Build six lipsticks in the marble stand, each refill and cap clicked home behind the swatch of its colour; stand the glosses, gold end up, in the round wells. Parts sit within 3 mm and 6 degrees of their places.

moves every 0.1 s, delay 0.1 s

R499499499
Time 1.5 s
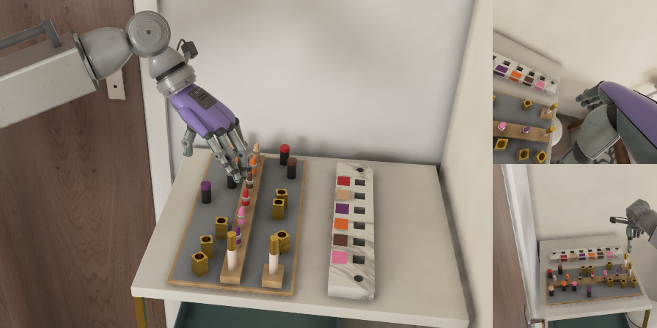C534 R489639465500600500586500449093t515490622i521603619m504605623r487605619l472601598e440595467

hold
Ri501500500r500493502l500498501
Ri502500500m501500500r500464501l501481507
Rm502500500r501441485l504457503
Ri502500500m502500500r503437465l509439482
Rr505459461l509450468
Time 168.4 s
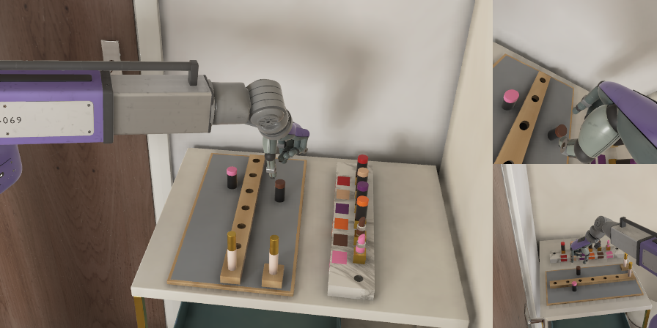C534 R518675515500600500544500590024t515519622i516578623m506538591r492532578l482532570e485621482

Rm501545514
Ri503506498m502529502
Rm501512499
hold
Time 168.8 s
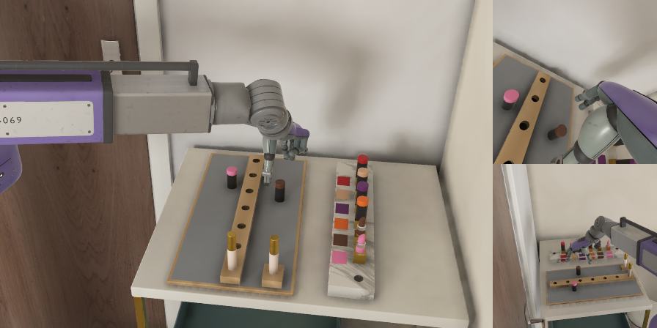C534 R518675515500600500544500590093t515492622i523603619m505596624r492532578l482532570e485621482

Rt500503500i500498501m500497500
R499500499500501500500t500507500i500495502m500491500
R499500499500503500500t500510500i500492503m500488500
R500501499500503500500t500511500i500491503m500489500
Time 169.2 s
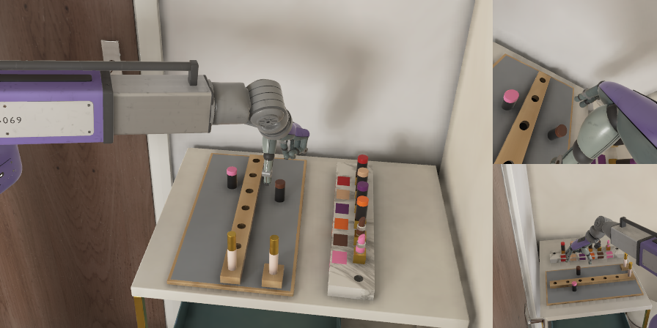C534 R518675515500600500544500590093t515492622i524603619m506602623r492532578l482532570e485622482

R500501500500503500500t500511500i500490502m500489500
R500500500500503500500t500511500i500490502m500489500
R499500499500503500500t500510500i500489501m500488500
R499501499500504500500t500508500i500489500m500489500
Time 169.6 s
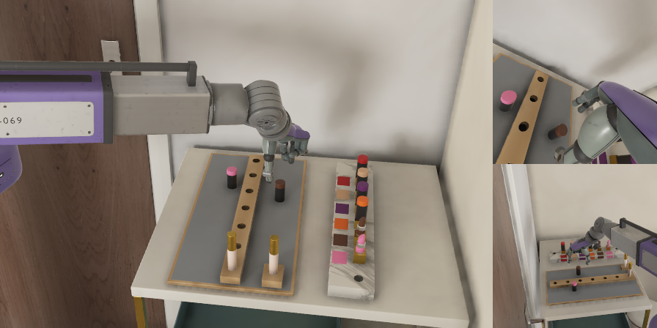C534 R518675515500600500549500587067t515506622i524590623m506586623r492532578l482532570e484622482

R499501499500504500500t500506500i500490500m500489500
R500501499500505500500t500505500i500491500m500495500
R500502499500506500500t500506500i500495500m500495500
R500502500500506499500t500507500i500495500
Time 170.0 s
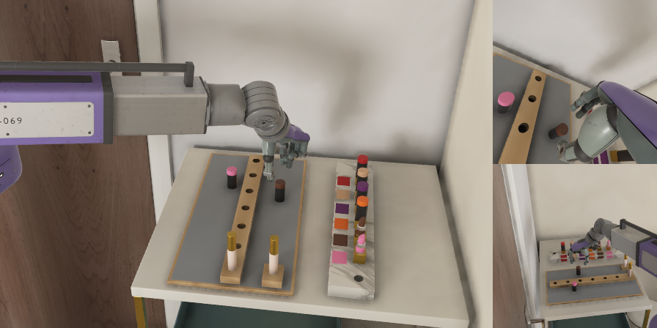C534 R518676515500600500553500585047t515514622i524578623m506574623r492532578l482532570e482623483

R500502500500505499500t500508500i500495500
R500502500500506500500t500499499m500498499
R500501499501506500500t500499500i500498500m500499500
R500501499500505500500t500501500i500499500
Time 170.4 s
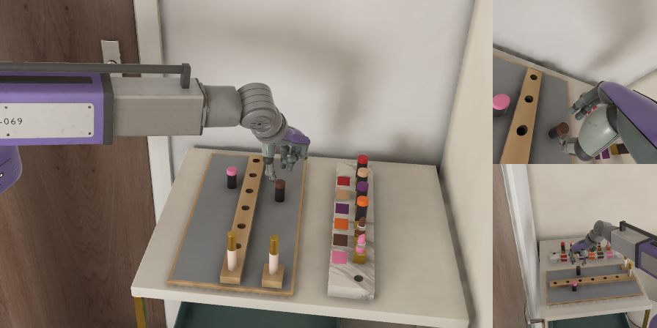C534 R519678515500600500561500579034t515522622i523571623m506571623r492532578l482532570e481624484

R499501499500504500500t500502500i500498500
R499501500500504500500t500507498i500496499m500497499r500499498l501500499
R500500500500503499500t500502500i501500500m501500500r499500500l501500501
R500500499500503499500t500502500i500501500m500501500
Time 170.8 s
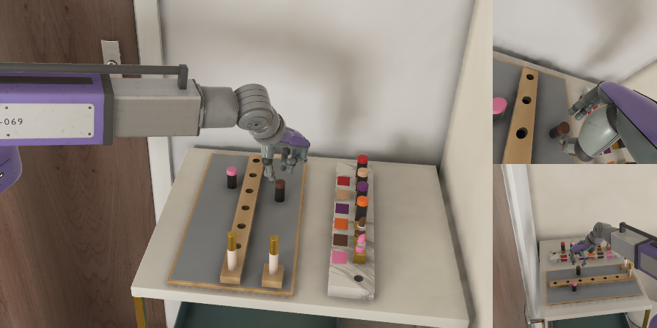C534 R519679515500600500566500575031t515523622i523569623m506570623r492531578l482532570e479625484

R500501499500503500500
R499501499500504500500m500501500
R499500499500503500500
hold
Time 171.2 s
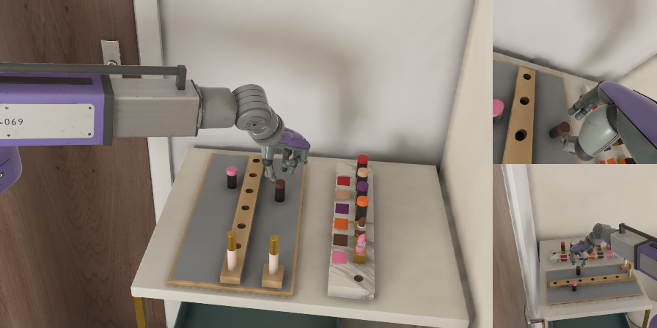C534 R519679515500600500569500572030t515525622i524570623m506570623r491532578l482532571e478625485

R500499499l500501500
hold
hold
R499507499i500499500m500499500
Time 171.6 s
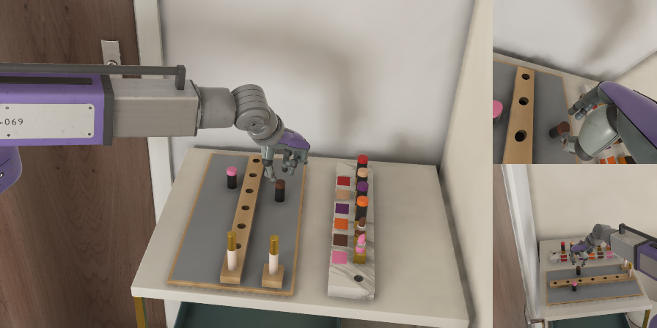C534 R519679515500600500570500571030t515525622i523570623m506570623r491532578l481532570e478625485

R499514499t500504500i500495500m500496500
R499516499m500495500
R499512499t500504500i500494500m500495500
R499506499t500504500i500494499m500495500
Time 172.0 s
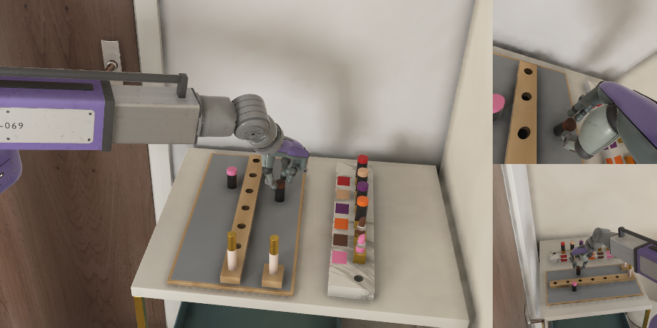C534 R519685515500600500570500571023t515528622i524565623m506566623r491532578l481532570e478629485

Ri500495499m500495500
Rt499504500i500496499m500495500
Rt500499500i500502500m500495500
Rt500501500m500499500
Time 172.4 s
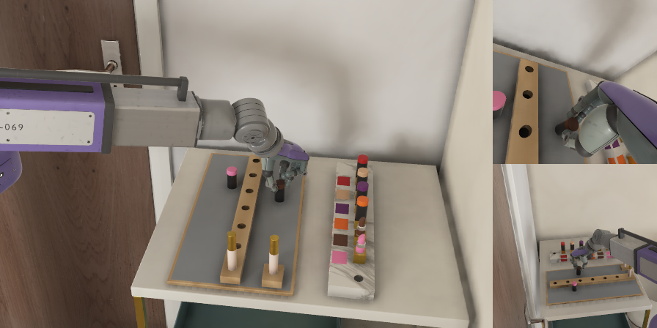C534 R519686514500600500570500571016t515530622i524561622m506561623r491532578l481532570e478631485

Rt501510497i499498500m500496498r501499498l501500499
Rt502518494i499493499m499493497r501499496l502499496
Rt501512496i499496499m499495497
Rt500511496i499495499m499493497r500499496l502499496
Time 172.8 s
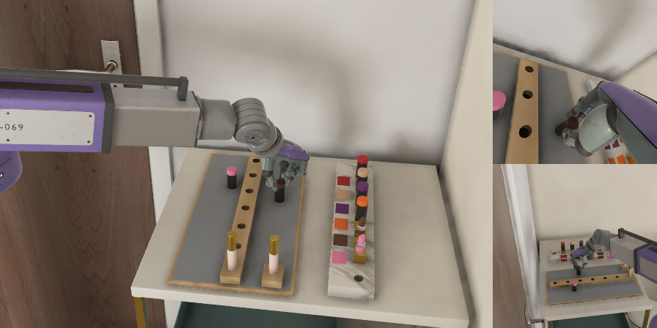C534 R519686514500600500570500571014t516532621i523562623m506561623r492531576l482532568e478631485

R500494500t500513495i499493498m500492496r500499496l502500496
R500484499500501500500t501514495i499492498m500491496r500499496l501499496
R503472495t501515495i499491498m500490496r500499496l501499496
R508462489500502500500t501516494r500499496l501499496
